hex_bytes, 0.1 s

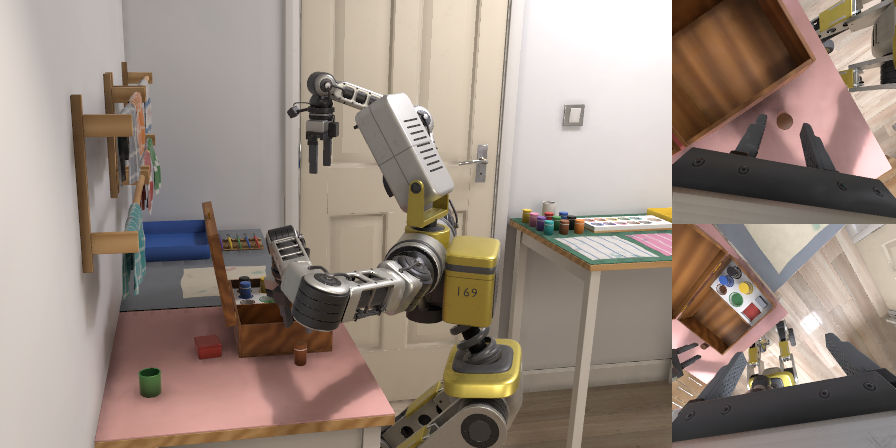R -35 339 1902, 0 100 0, 27 0 96, 110. L -70 621 1503, 15 96 23, 83 0 -56, 47. Base. Camera 716, 0 25 97, 100 -2 0

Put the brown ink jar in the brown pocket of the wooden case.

8008008008008008000007DD80F87380080080091C800800800
